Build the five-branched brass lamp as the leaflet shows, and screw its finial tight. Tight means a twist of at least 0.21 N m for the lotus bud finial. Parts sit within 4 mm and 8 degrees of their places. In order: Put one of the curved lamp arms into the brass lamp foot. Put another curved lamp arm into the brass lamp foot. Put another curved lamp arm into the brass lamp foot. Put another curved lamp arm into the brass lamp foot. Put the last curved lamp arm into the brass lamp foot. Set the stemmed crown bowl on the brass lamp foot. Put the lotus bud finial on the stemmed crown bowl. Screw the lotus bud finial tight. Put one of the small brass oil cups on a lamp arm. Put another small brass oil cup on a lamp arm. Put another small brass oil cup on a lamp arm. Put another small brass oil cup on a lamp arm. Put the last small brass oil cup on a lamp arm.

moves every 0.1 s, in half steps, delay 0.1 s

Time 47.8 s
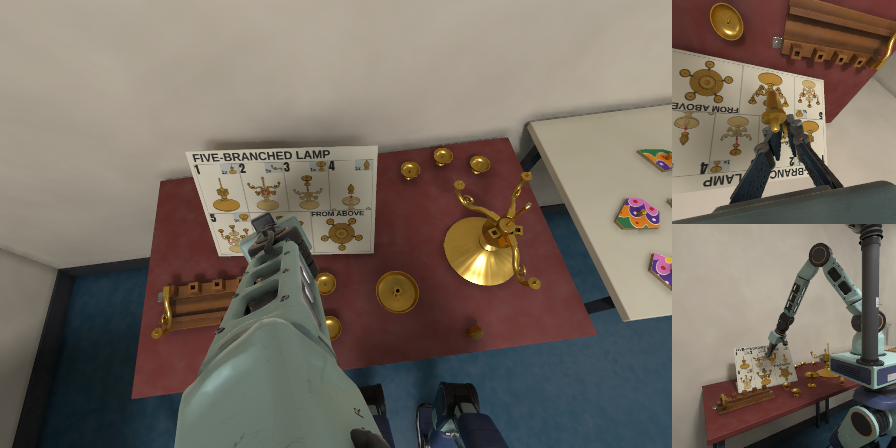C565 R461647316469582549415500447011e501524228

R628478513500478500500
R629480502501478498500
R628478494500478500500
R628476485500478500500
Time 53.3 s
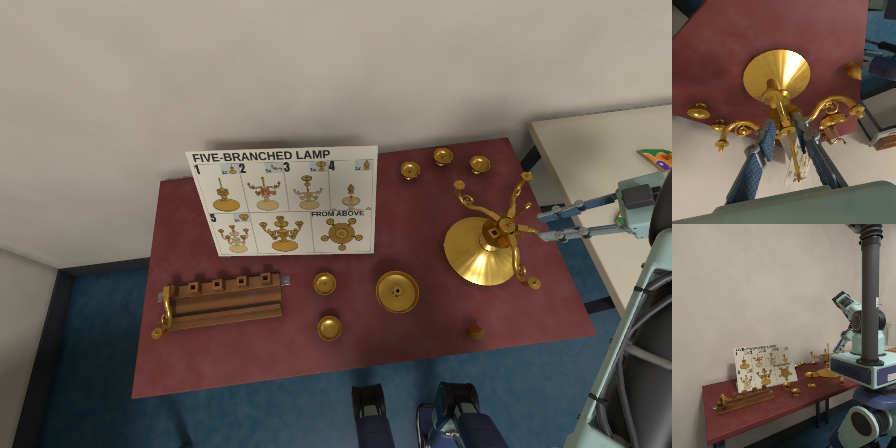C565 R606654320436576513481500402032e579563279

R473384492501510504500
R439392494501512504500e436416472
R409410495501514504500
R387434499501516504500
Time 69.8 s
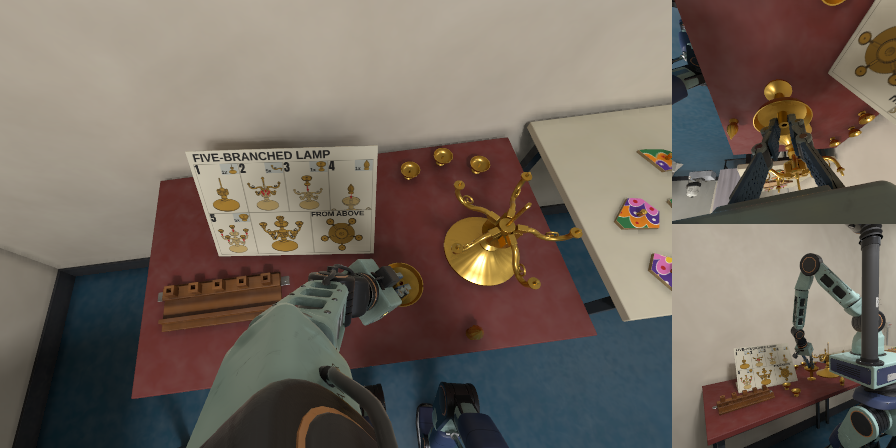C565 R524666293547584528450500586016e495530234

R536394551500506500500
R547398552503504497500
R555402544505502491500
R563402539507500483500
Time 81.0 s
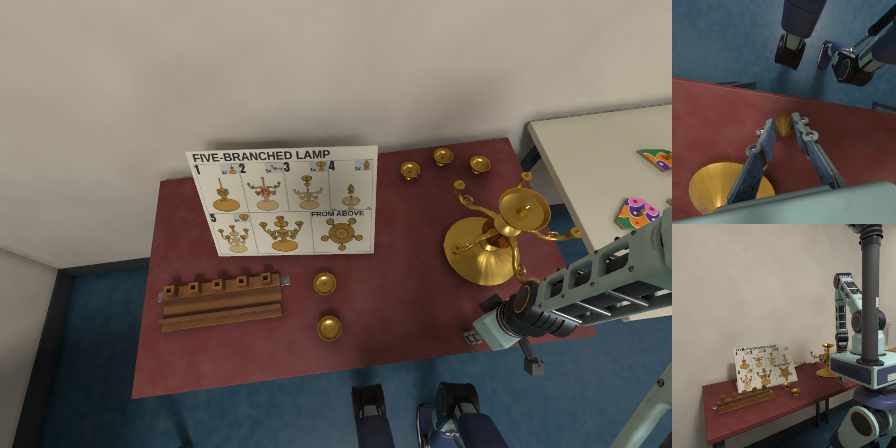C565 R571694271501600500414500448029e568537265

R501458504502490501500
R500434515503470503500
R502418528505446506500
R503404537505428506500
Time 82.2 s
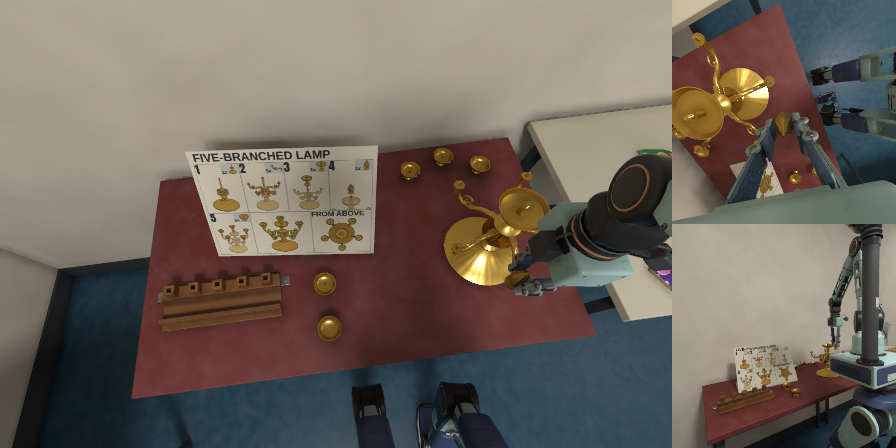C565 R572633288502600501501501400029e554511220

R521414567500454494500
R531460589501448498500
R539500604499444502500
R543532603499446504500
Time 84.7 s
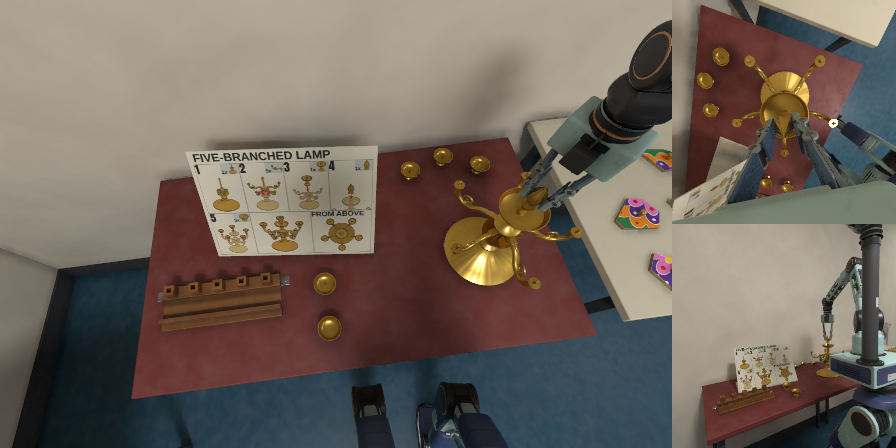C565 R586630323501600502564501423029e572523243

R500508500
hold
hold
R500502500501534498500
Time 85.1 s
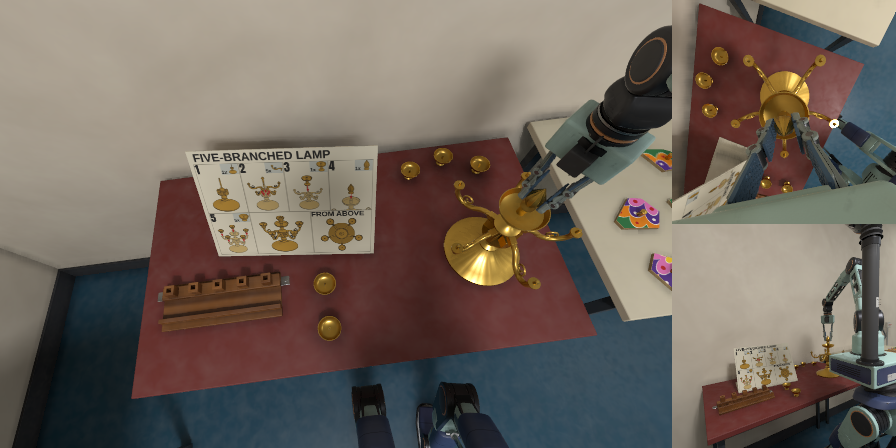C565 R586631323500600502564501423029e573523244

R500502500501572496500
R500502500501594496500
R500502500501606496500
R500502500501610498500
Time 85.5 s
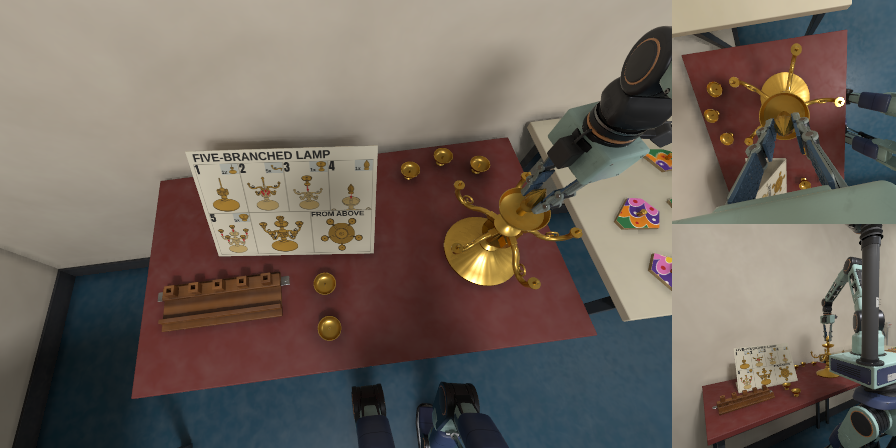C565 R586631323502600501515501401029e569523245

R500502500501610498500
R500502500500614500500
R499502502500612500500
R499502502500610500500
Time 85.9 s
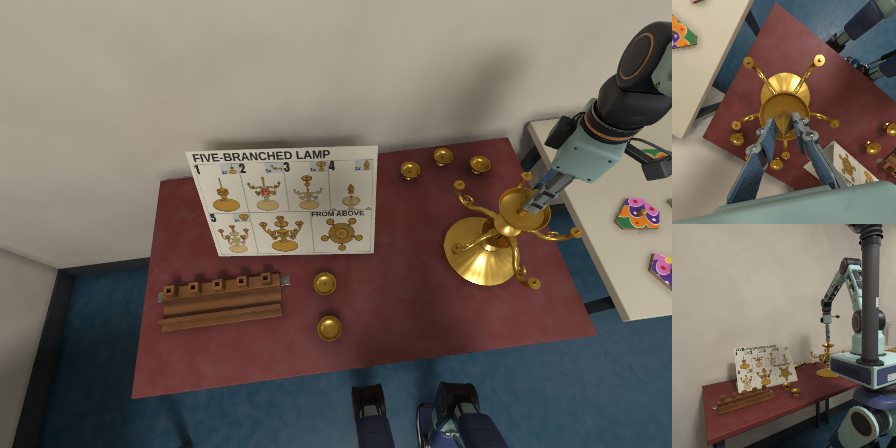C565 R586631323503600499437501422029e564523247

R501502503500612500500
R501502503501614498500
R501502503501612498500
R501502503501610498500
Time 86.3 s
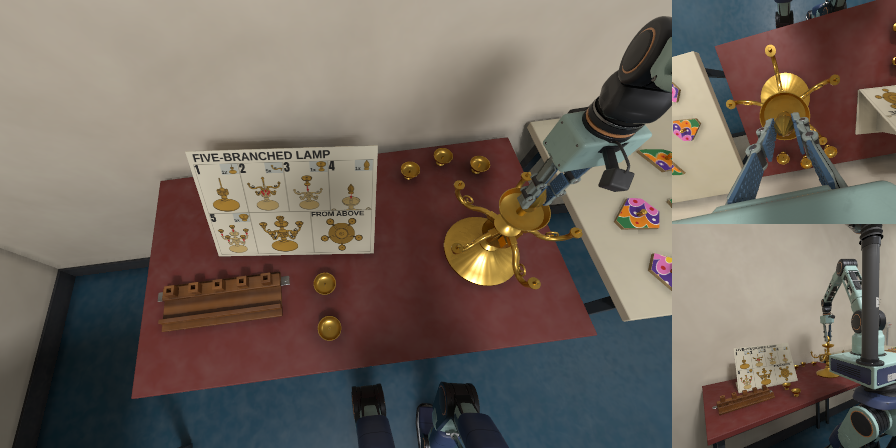C565 R586631323501600497400501495029e560523250

R502502501501612498500
R502502501501612498500
R502502501501612498500
R502502501501612498500
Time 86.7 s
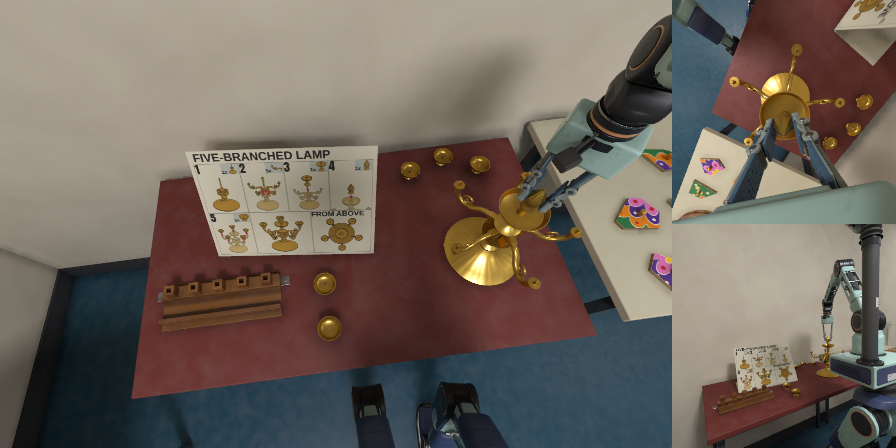C565 R586631323498600497429500571029e557524252

R502502501501612498500
R502502501501612498500
R502502501501612498500
R502502501501612498500
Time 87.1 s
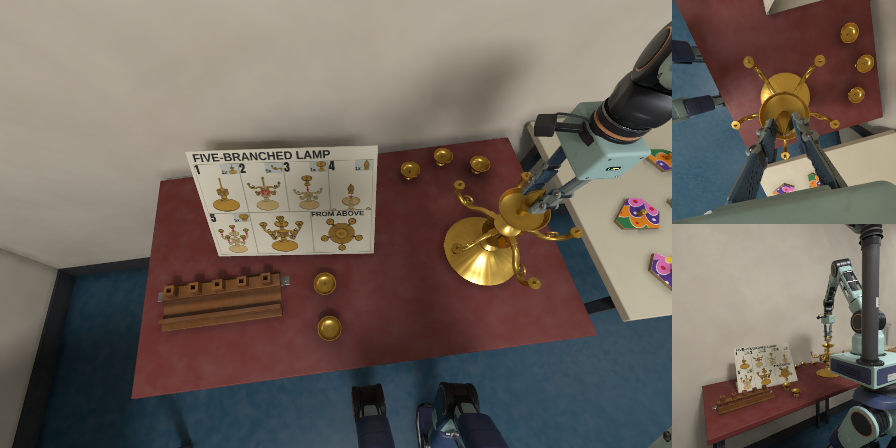C565 R586631323496600500505500600029e553524253

R504502501501612498500
R503502499501612498500
R503502499501608498500
R503502499501594498500
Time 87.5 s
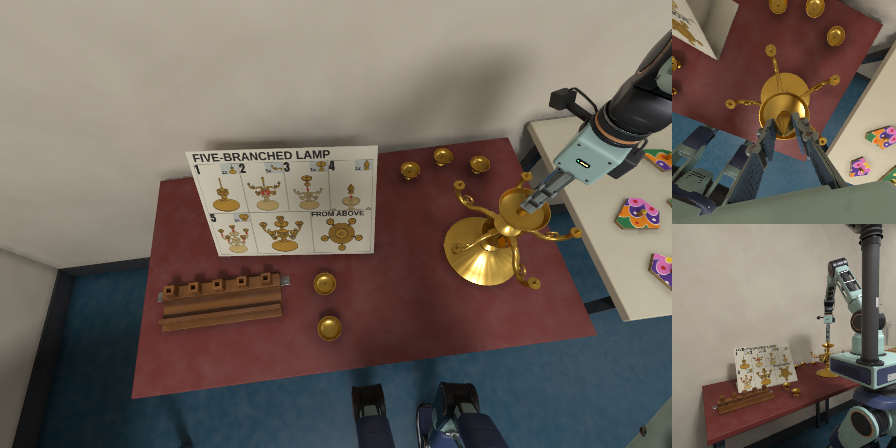C565 R586631323497600502578501563029e548524254

R503500499499570497500
R503500499499540497500
R503500499501514498500
hold
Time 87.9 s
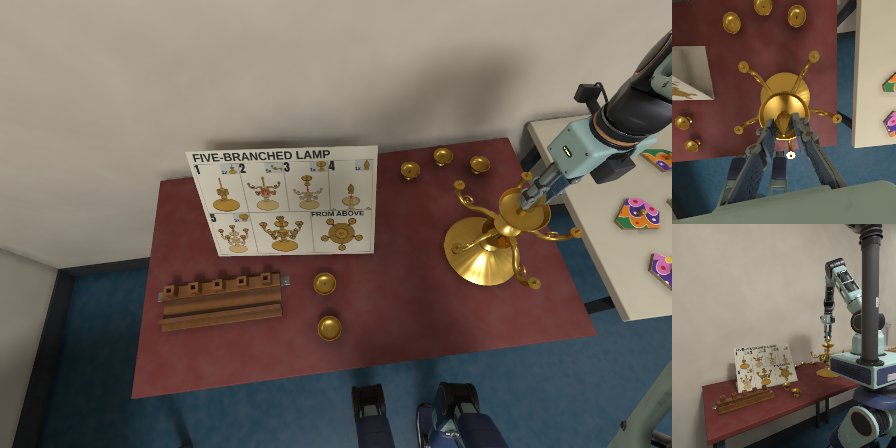C565 R586631323498600503597501524029e544524254

hold
R503502499501500498515
R503502499501500498514
hold
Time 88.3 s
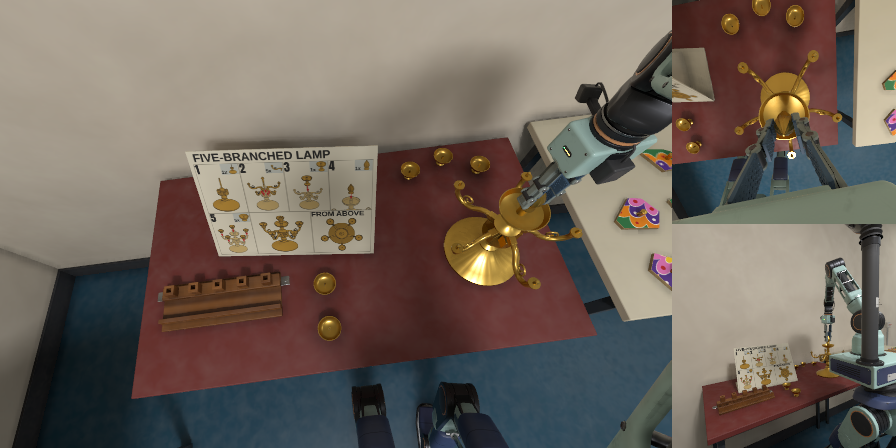C565 R586631323498600503597501523032e544524254

hold
R497500501500492500500
R499498502498462499500
R502498501498430499500
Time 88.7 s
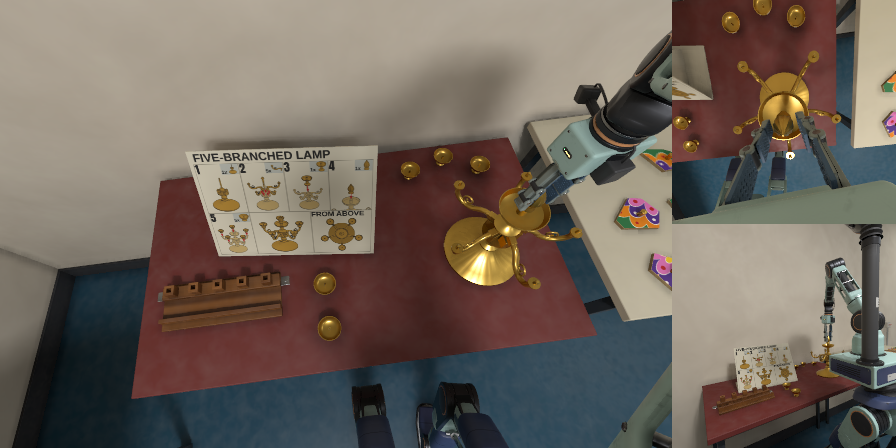C565 R586632323499600503596500529043e544524254

R500500500499404502500
R500500500499388502500
R499500502500380500500
R499500502500380500500
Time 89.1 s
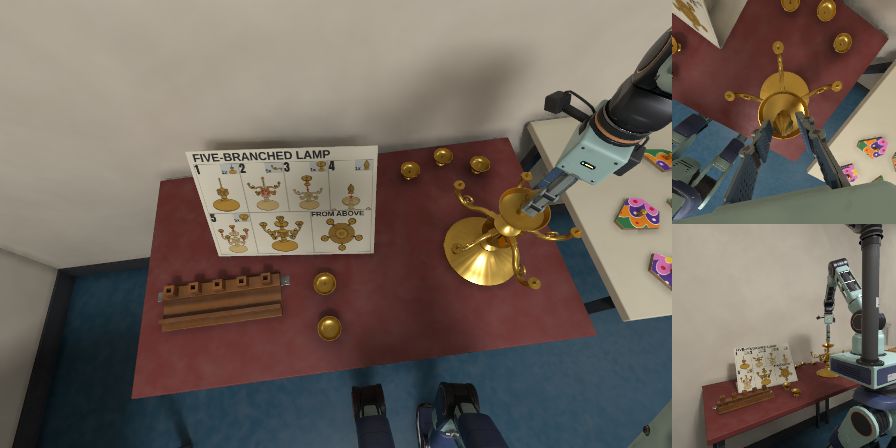C565 R586631323497600501550501586043e549524254

R500500500499382502500
R500500500499380502500
R500500500500382500500
R498500499500382500500
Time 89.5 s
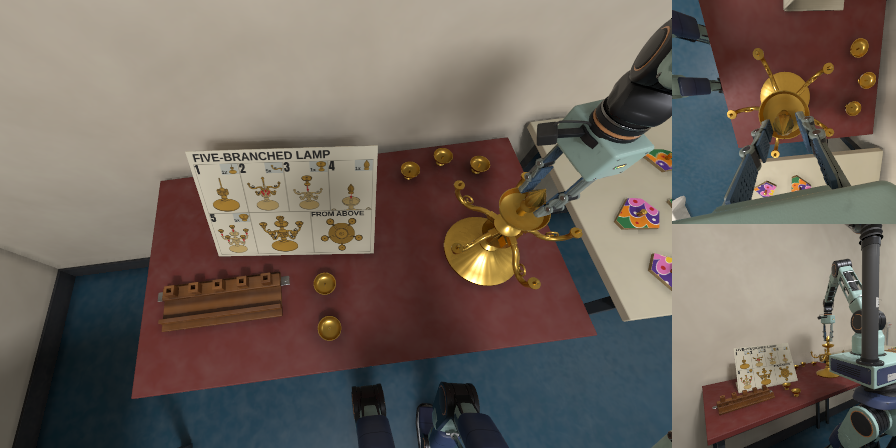C565 R586631324497600498464500593043e554524253

R498500499500380500500
R500500500498378499500
R500500500498380499500
R500500500499382502500
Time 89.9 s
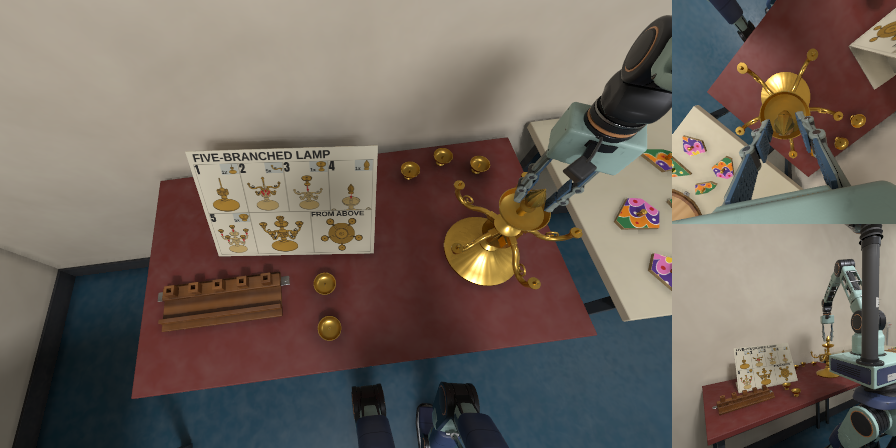C565 R586631323500600497405501530043e558524251

R500500500499380502500
R500500500500380500500
R500500500500380500500
R500500500500382500500
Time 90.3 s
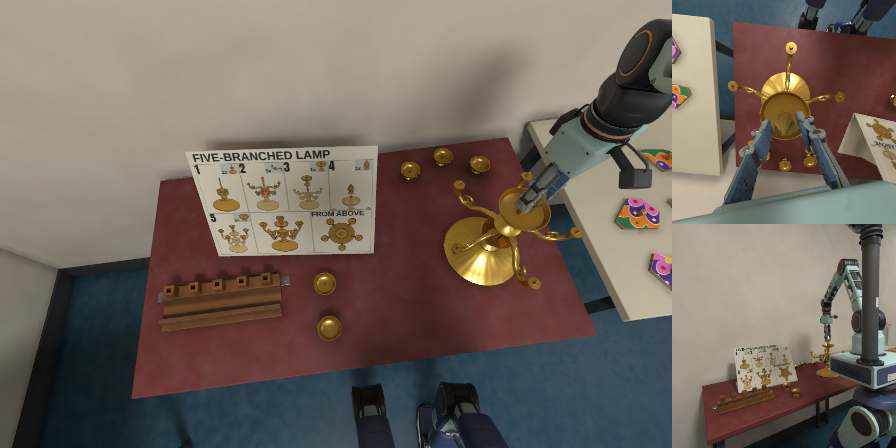C565 R586631324502600498417501444043e562523249

R500500500500382500500
R500500500498384499500
R500500500498392499500
R500500500500408500460
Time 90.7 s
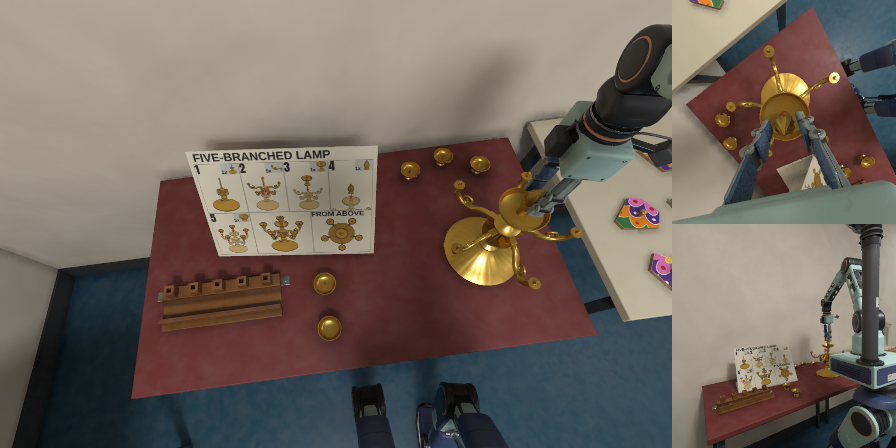C565 R586631323504600500490501400043e566523247

R500500500500446500460
R501500498500480500460
R498500499499496502465
hold
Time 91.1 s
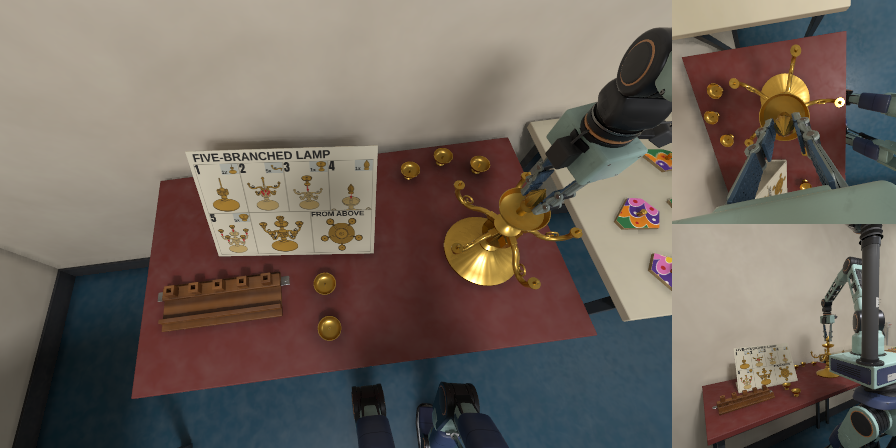C565 R586631323504600502525501403031e568522245

R500500500500502500500
R500500500500508500500
R500502500500536500500
R499502502500570500500
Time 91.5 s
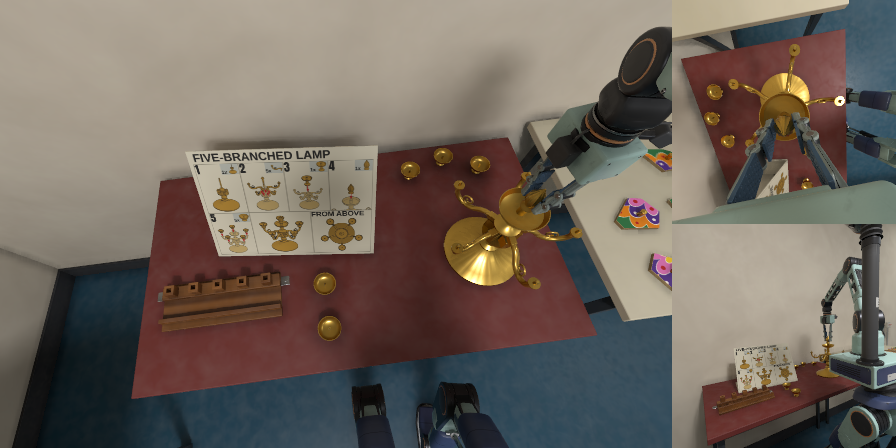C565 R586631323503600501519501402030e568523245

R499502502500598500500
R499502502501614498500
R499502502501618498500
R499502502503618499500
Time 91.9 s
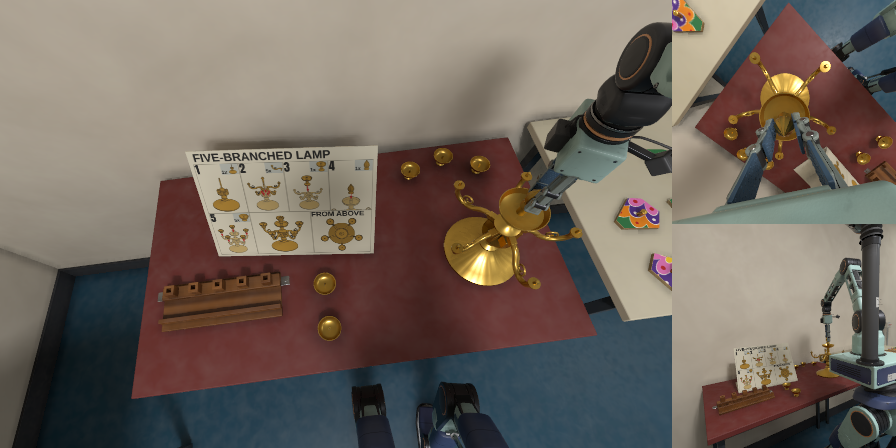C565 R586631323503600498447500415029e565523248

R499502502503620499500
R499502502503620499500
R501502503501618498500
R501502503501620498500
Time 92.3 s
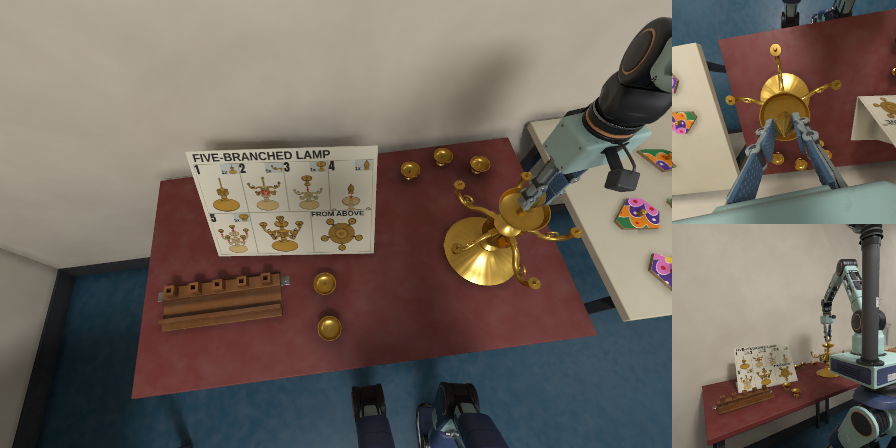C565 R586631323500600497401500487029e561523250

R501502503501622498500
R501502503501620498500
R501502503501620496500
R503502503501618496500
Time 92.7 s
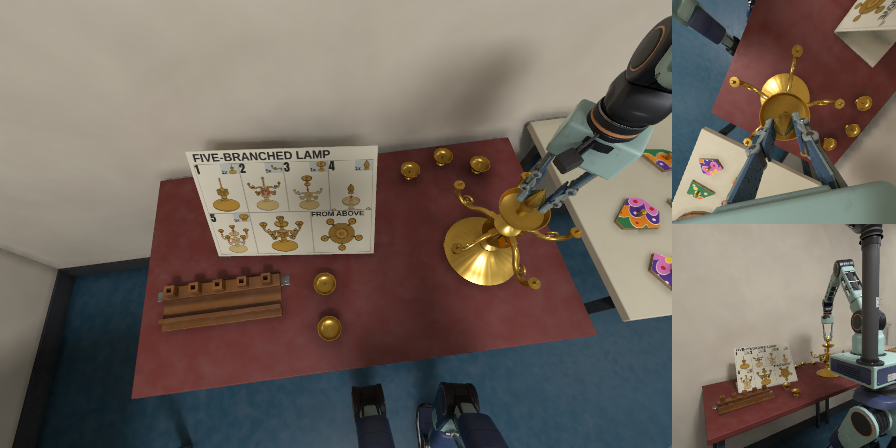C565 R586631323497600497429500570029e557524252

R503502503499620497500
R504502501499620497500
R504502501499620497500
R504502501499622497500
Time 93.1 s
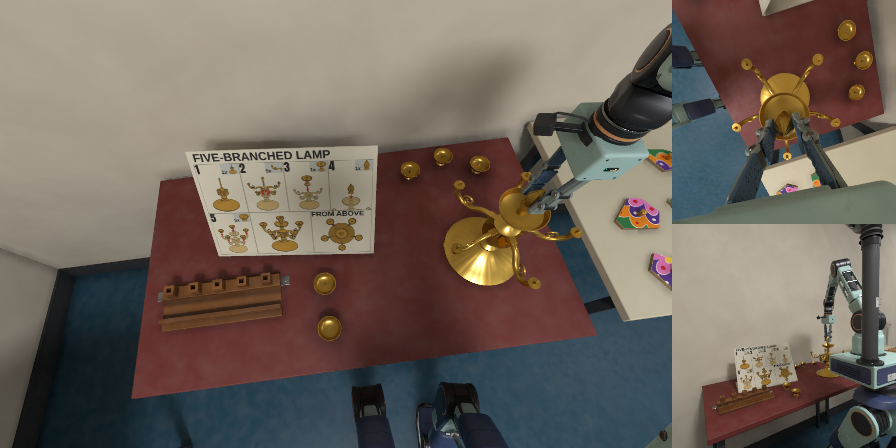C565 R585631323496600500510500599029e552524253

R504502501499620497500
R504502499501618498500
R504502499500610500500
R503502499500592500500
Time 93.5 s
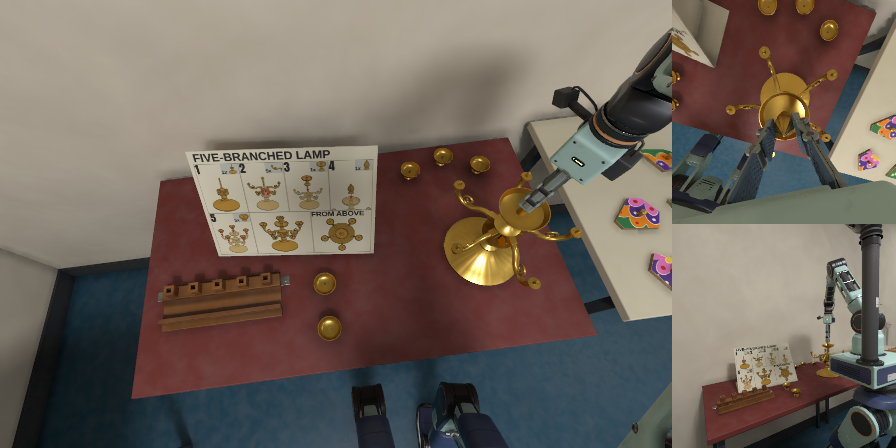C565 R586632324497600503583501555029e546524254

R503502499500556500500
hold
hold
hold
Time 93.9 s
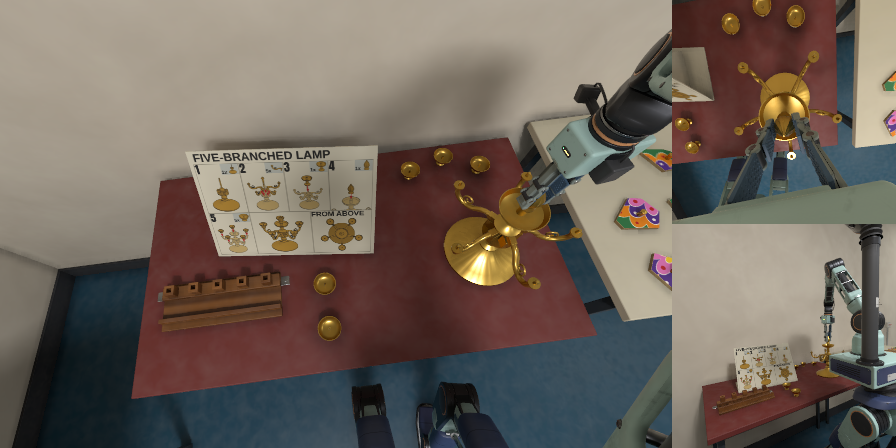C565 R586632324498600503597501524029e543525255

R503502499498500499514
hold
hold
hold
hold
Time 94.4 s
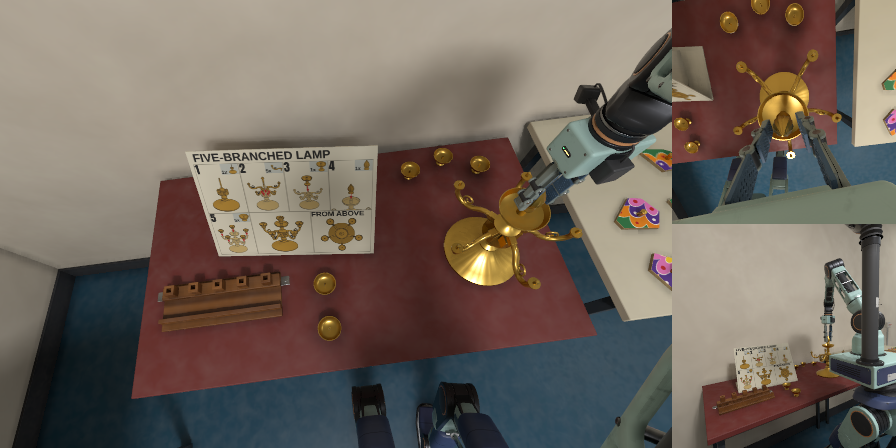C565 R586632323499600503597501524044e543525255

hold
R500500500500480500500
R500498500500446500500
R500498500500416500500
R500498500500394500500
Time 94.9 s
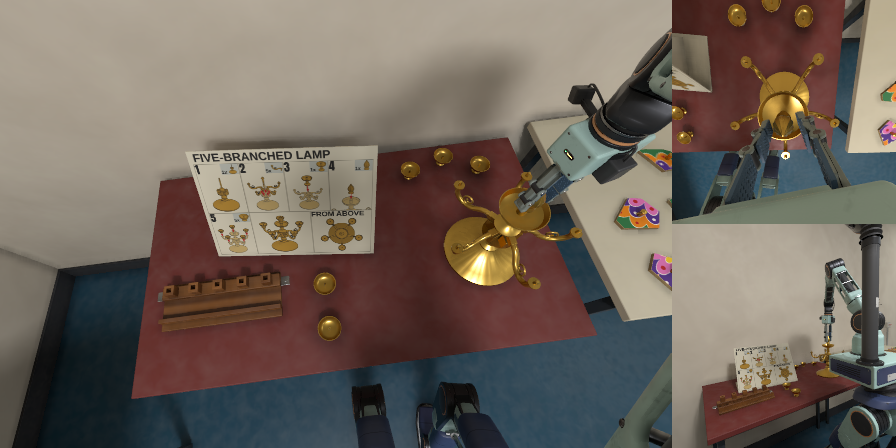C565 R586632323498600502591501541044e544525255

R499500502500384500500
R499500502499380502500
R500500500499380502500
R500500500499380502500
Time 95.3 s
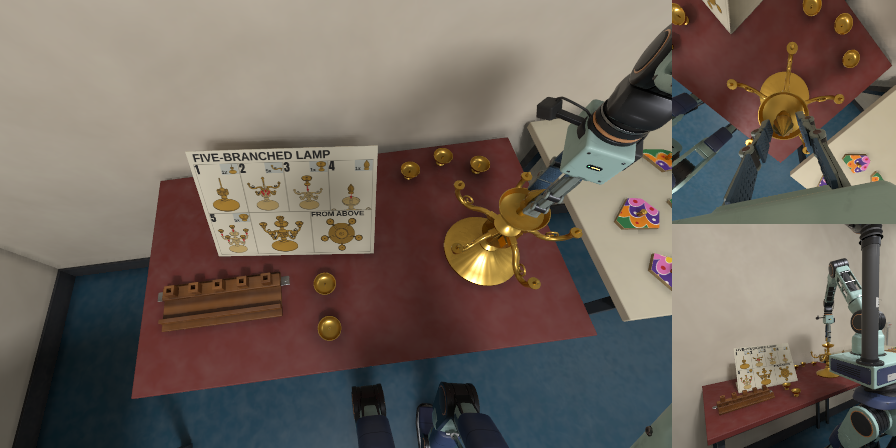C565 R586632324497600500531501595044e550524254

R500500500500380500500
R500500500500380500500
R500500500500380500500
R500500500498380499500
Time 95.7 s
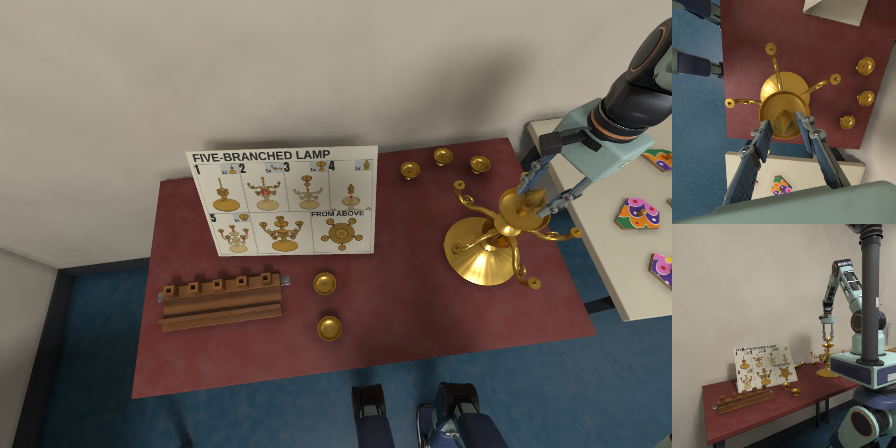C565 R586631323498600498435501576044e556524252

R500500500497380501500
R497500501499380502500
R500502500500382500500
R500500500500382500500
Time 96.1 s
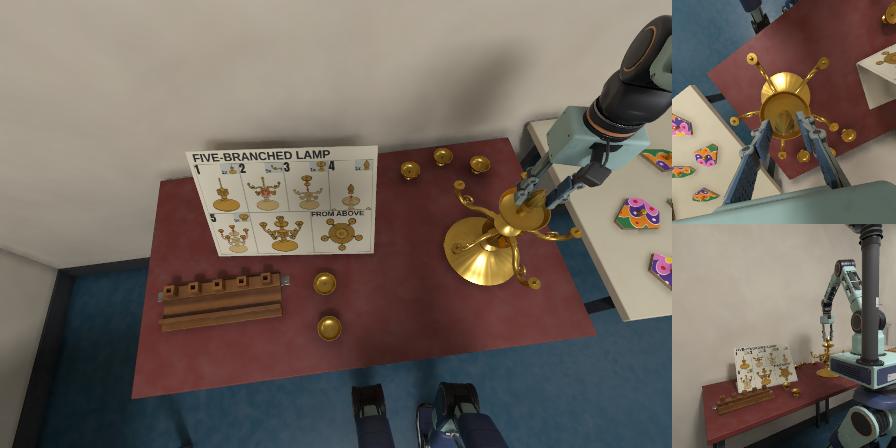C565 R586631324500600497400501508044e559524251

R500500500500382500500
R500500500500380500500
R498500499498380499500
R500500500498380499500
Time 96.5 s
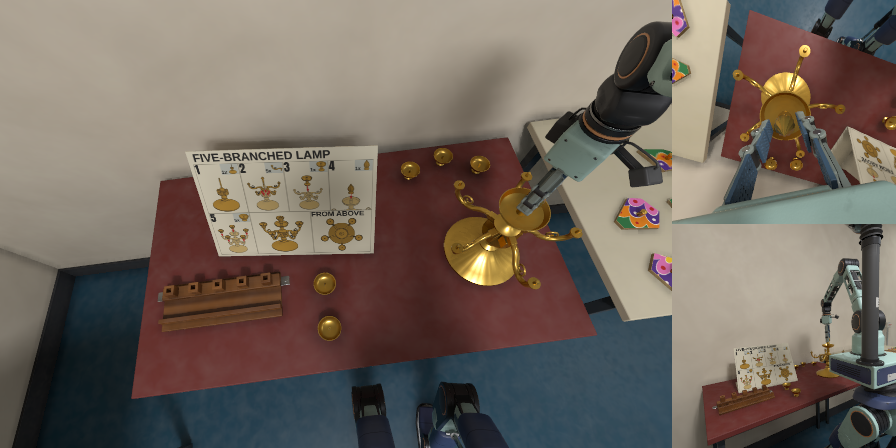C565 R586632324503600499431501428044e563523248

R500500500499386502500
R501500498499396502500
R501500498500424500460
R500500500500466500460
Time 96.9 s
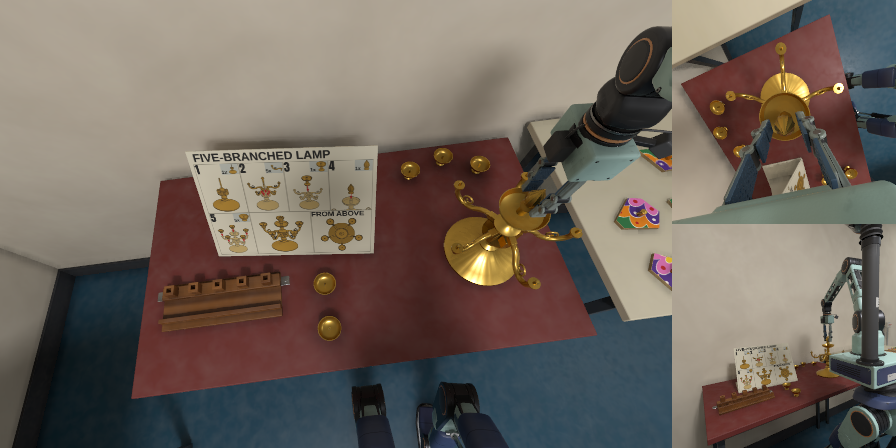C565 R586632323503600501509501400044e567523246

R500500500500492500460
R500500500500500500465
hold
hold
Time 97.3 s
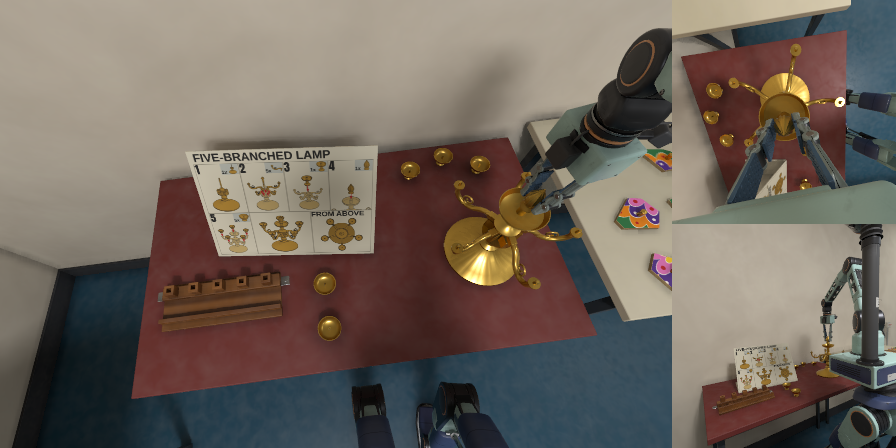C565 R586632323503600501524501403029e568523245

R499500502500520500500
R499502502500554500500
R499502502500586500500
R499502502500608500500
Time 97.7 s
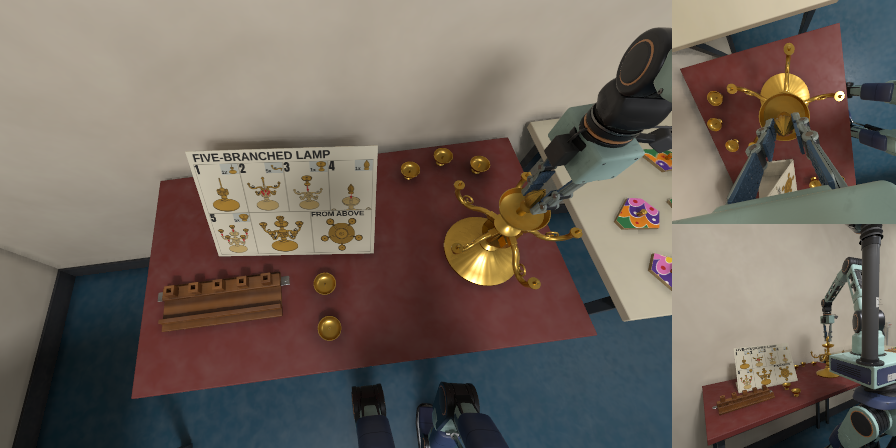C565 R586632323503600501507501400029e567523246

R499502502500618500500
R499502502501620498500
R499502502501620498500
R499502502501620498500
